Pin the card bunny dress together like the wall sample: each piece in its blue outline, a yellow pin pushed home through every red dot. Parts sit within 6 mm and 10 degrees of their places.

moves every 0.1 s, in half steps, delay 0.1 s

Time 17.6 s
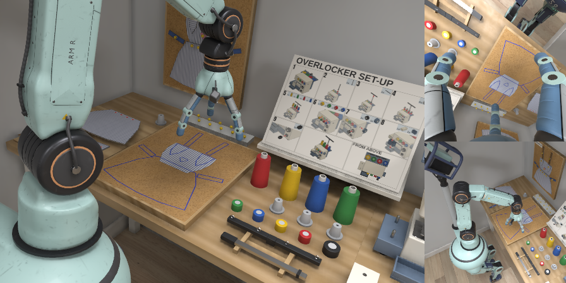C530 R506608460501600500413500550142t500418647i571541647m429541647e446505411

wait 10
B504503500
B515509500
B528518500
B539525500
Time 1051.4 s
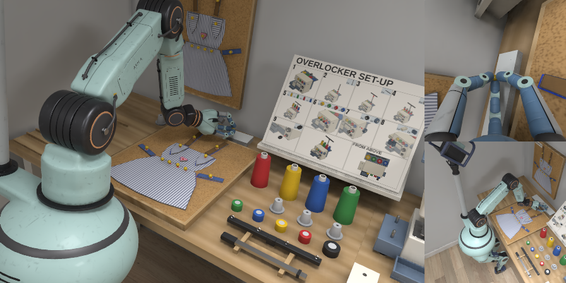C530 R528660560584538538465592485005t500488646i510505646m491505646e466555506

R496498499497522508500
R497498500498522506500
R498496499499524504500
R497498498500524503500
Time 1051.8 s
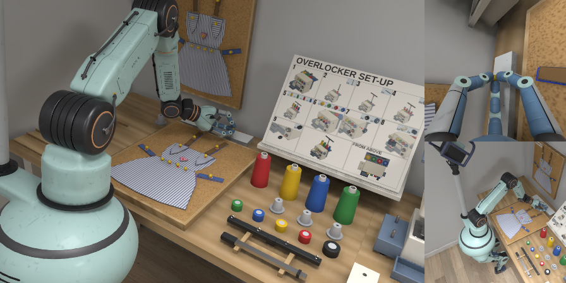C530 R528660559588543523458590490005t500488646i510505646m491505646e463555507

R498498499499522502500
R498498499497522500500
R498498499498524499500
R497498500500524500500
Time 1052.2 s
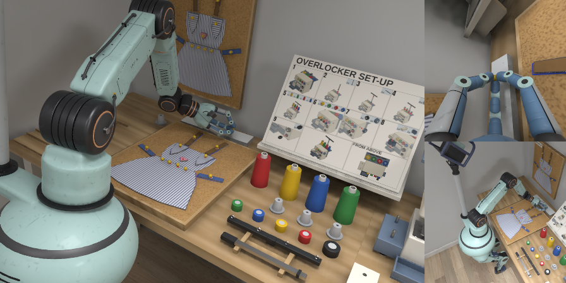C530 R527659558590543507457590497005t500488646i510505646m491505646e460558509

R497498500500524500500
R498498499500522503500
R498500499501522506500
R498500499502522507500
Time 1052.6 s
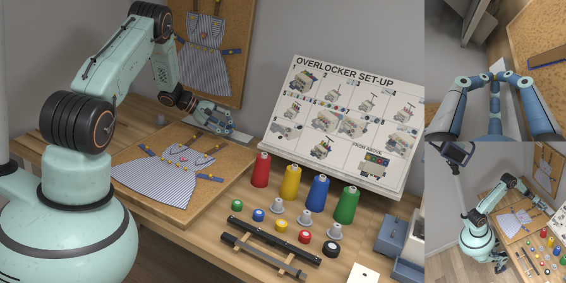C530 R527659558589545491455589505005t500488646i510505646m491505646e460562511

R499502502502524507500
R499500502501524506500
R500500500501522506500
R500500500500522503500
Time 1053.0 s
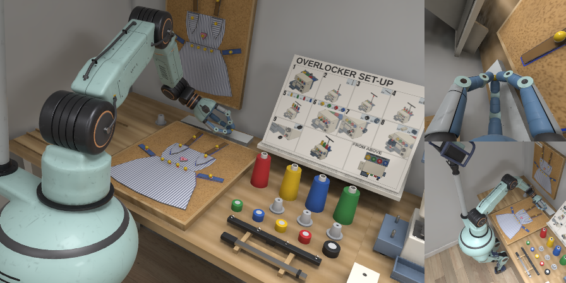C530 R527659557584550477452587514005t500488646i510505646m491505646e460566513

R500500500500524500500
R498502499500524500500
R500502500499524502500
R500502500498524499500
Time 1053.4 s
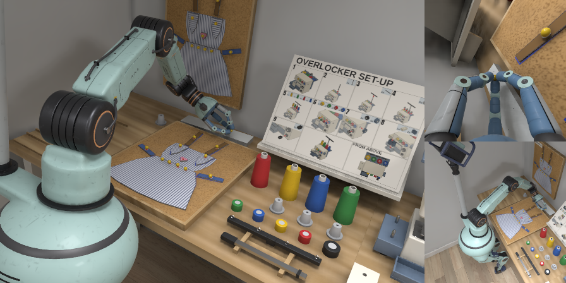C530 R526659557578550462455586523005t500488646i510505646m491505646e461573515

R500502500498522499500
R500502500498518499500
R500500500500514497500
R500500500500508497500
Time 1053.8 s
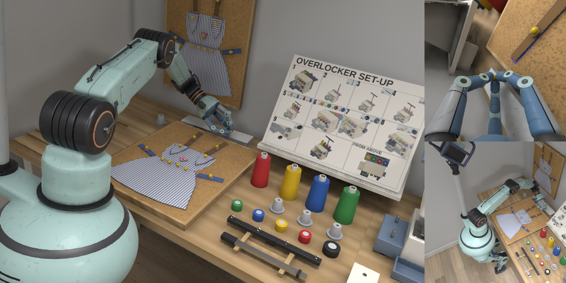C530 R526660556572549451460587528005t500488646i510505646m491505646e462582517

Rt500508496i492496495m509496495
hold
hold
R500502500
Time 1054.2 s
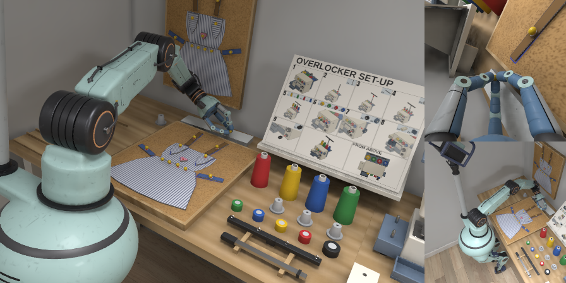C530 R526660556572549450460587528005t500489646i510505646m492505646e462583517

R500506500
R500510500
R500512500
R500510497
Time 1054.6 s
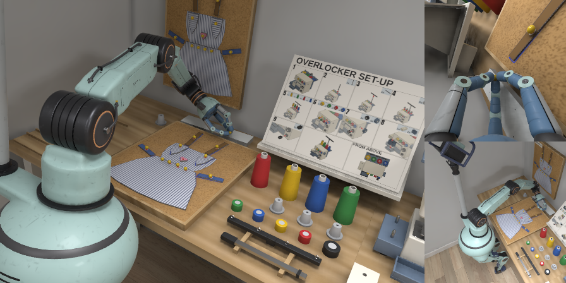C530 R526662556572548450460587528005t500489646i510505646m492505646e462584517

R498508496
R496504495
R495502491
R495500491
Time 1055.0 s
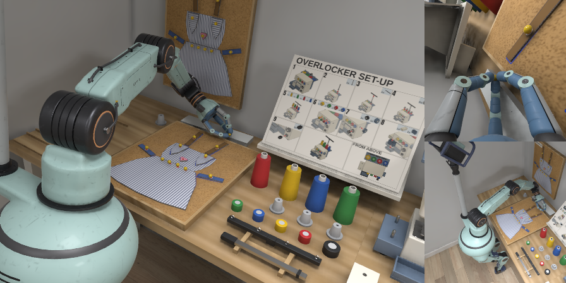C530 R525663555572548450460587528005t500489646i510505646m492505646e462583517

R495500491
R495500491
R495500491
R495500494t500506497i490496496m508495495
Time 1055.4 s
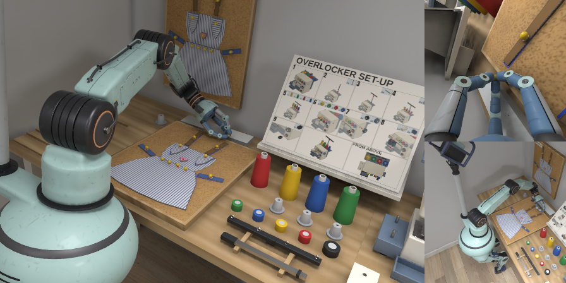C530 R524663553572548450460587528005t500489646i510506646m491505646e461580517

hold
R498500499t500504498i495497498m507497497
Rm507497496
hold
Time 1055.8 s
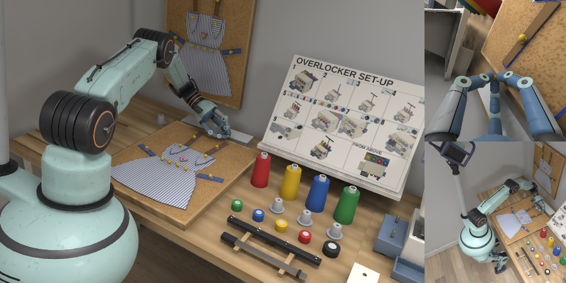C530 R524663553572549450460587528006t500489646i509506647m490505647e461580517

Ri495496497
hold
R500500497
hold
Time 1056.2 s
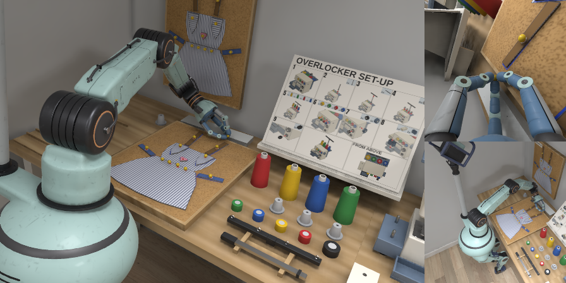C530 R524663552572549450460587528006t500489646i509506647m490505646e461580516

R498500496m508498497
Ri495497497m505498498
R498500499t500503499i495497497m506497497
Rt500501502i498499502m502499502
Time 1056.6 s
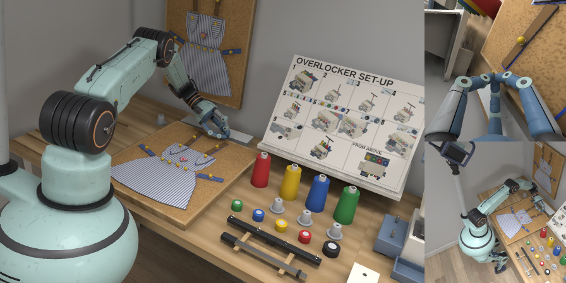C530 R523663552572548450460587528000t500491645i507504645m494503645e461579516

Ri498499502
Rt500502501i497499501
Rt500503500i498499499m501500499
R500494500504500505500t500488500i511507499m488507499
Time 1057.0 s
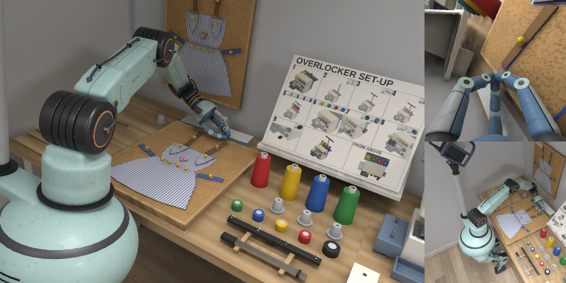C530 R523663552572549450460587528000t500491647i507504648m493503648e461579516

R500484500509500512500i510506499m489507499
R501472498515502519500t500491499m491505499
R502466497520502523500t500485500i514508500m486508500
R502470497525508517500t500486500i513507500m487508500
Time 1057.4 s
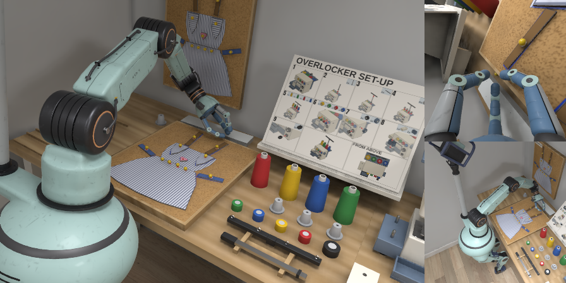C530 R523658552565562455450578537025t500479647i518510647m482510646e463567512

R501482496528516506500i511506500
R498492496528522499500
R500494497528526496500m498501500
R501494496525526497500
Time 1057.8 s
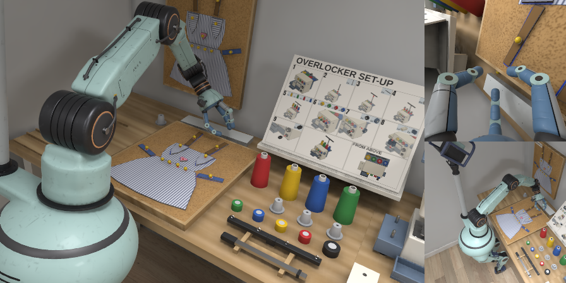C530 R523656551557572461457567560050t500467647i528516647m472517647e465560509

R501494496525524497500
R499494494525526497500
R499494494525526497500
R499494494524526496500
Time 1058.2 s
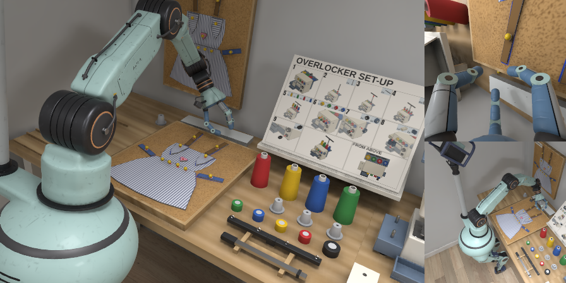C530 R523654550552578465471555579050t500467647i529516647m472516647e466555506

R499494494525528497500
R500494497524528498500
R501494496521528499500
R501494496521528499500
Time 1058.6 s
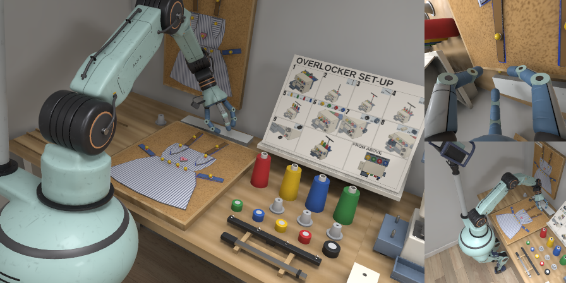C530 R523653549547583468491540591050t500467647i529516647m472516647e467551503

R499494494523528500500
R499494494523528500500
R501494496521530499500
R501496496520530500500
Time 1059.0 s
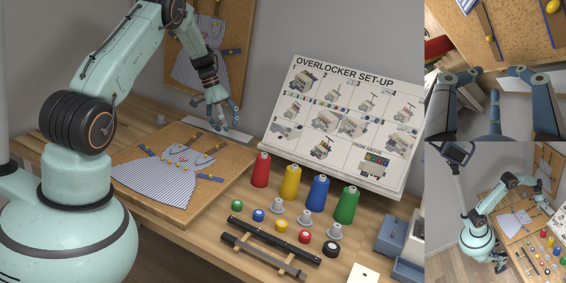C530 R523652548541587473512524596050t500467647i529516647m472516647e468547500

R501494496520530500500
R500494497520530500500
R499494494519532502500
R499494494519532502500
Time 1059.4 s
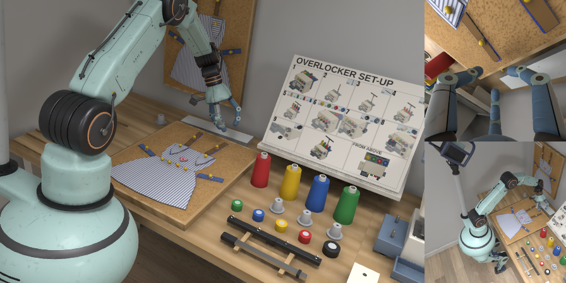C530 R522651547534591478534510593050t500467647i529516647m472516647e470544497

R501494496519530502500m499500500
R501496496516532502500t500494500i505503500m495503500
R502496497514534501500
R504498498514534498500
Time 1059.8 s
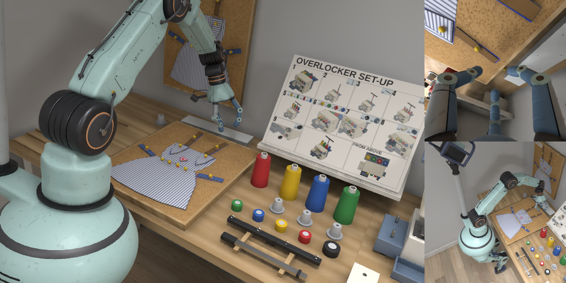C530 R523650547529594482556499583058t500462647i532518647m468518647e471542495

R504500498511532496500
R507502498508532493500
R510504500506534492500
R512504501506534492500
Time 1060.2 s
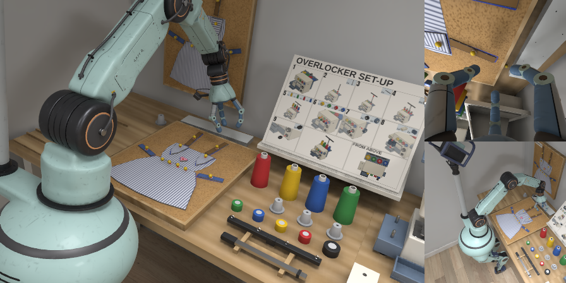C530 R524650546528594482575491566062t500461647i534519647m467519647e472543495

R510502503507534490500
R509504502507534490500
R507504500507534490500
R510504500506534489500
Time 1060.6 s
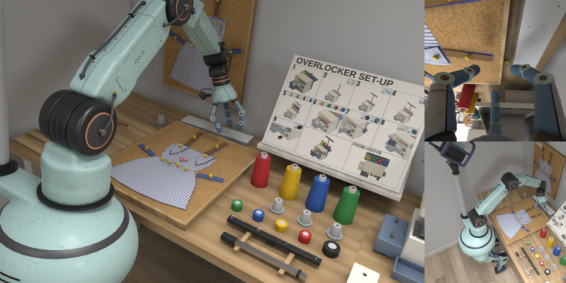C530 R526651547529593479588482544062t500461647i534519647m467519647e473545496

R510504500507534488500
R510504500507532488500
R509504502507532490500
R509504502507534490500
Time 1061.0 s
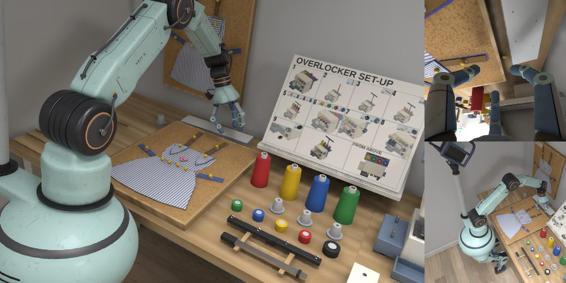C530 R528652547531592476594473519062t500461647i534519647m467519647e473547497

R510504500507534488500
R510504500508532486500
R510504500507532488500
R509504502509532489500
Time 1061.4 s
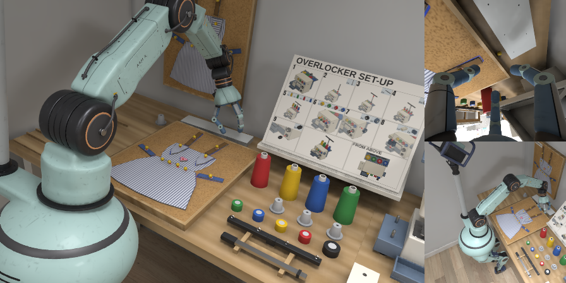C530 R530653547533591474593464493062t500461647i534519647m467519647e474550499

R509504502510532487500
R510504500508534486500
R510504500508532486500
R510504500508532486500
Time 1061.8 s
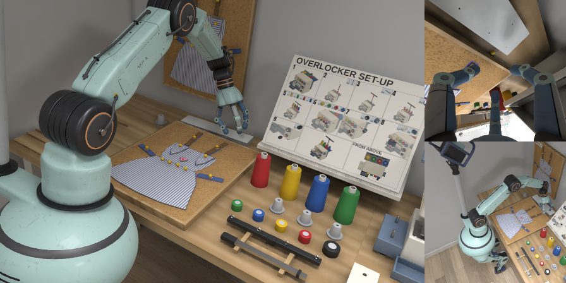C530 R533654547535589471584457468062t500461647i534519647m467519647e475552500

R509502502510532487500
R509504502510532487500
R510508500508530486500
R506518499505522491500
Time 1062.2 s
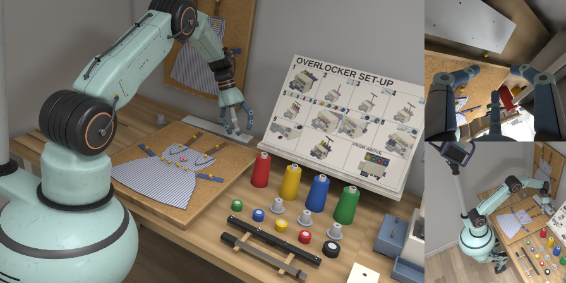C530 R535655547536588469569452446062t500461647i534519647m467519647e476555501

R503526500504510495500
R502524501
R500512500500500500500
hold
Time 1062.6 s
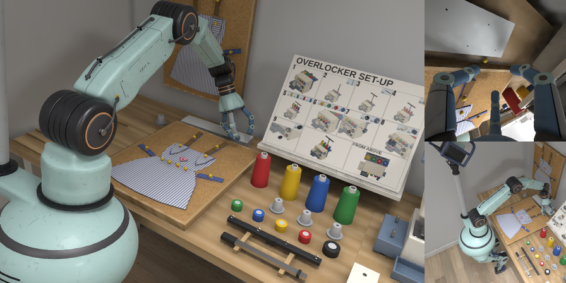C530 R535659547537588468566452442062t500461647i534519647m467519647e476558502

hold
R512500494502498504500t500494500i506504500m494503500
R524500488507494508500t500487500i511507500m488507500
R533500483510492510500
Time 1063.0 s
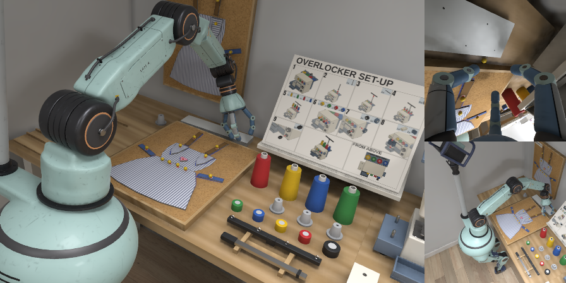C530 R538659546535589471568455443072t500455647i538522647m462522647e478557501

R535500481510492513500
R535504481509492512500
R533504483508492509500
R527506485
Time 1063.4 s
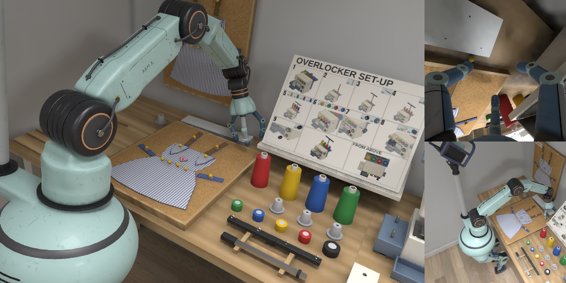C530 R545660542529593479575464444087t500448647i544526647m455526647e483555496

R520508487503498502500i501500500
R515512491
R509514495
hold
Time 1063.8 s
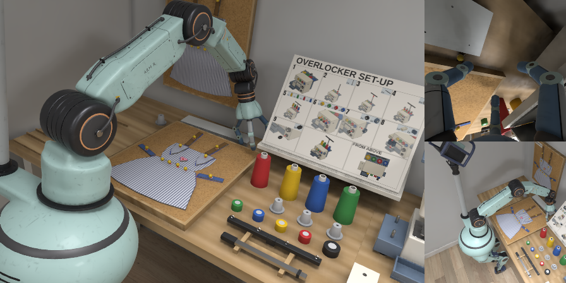C530 R548662540528594480576466445088t500448647i545526647m455526647e486556495

hold
hold
R500502500
R500508500
R500512500
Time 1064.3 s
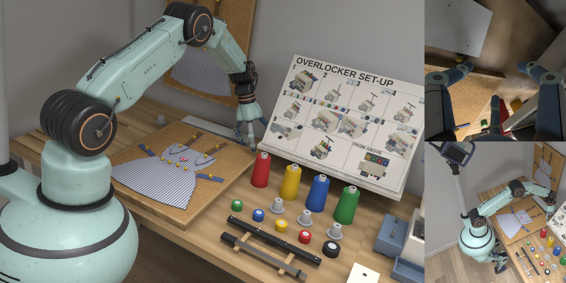C530 R548663540528594480576466445088t500448647i545526647m455526647e486556495

R499512502
R499510502
R497508500
R497506500
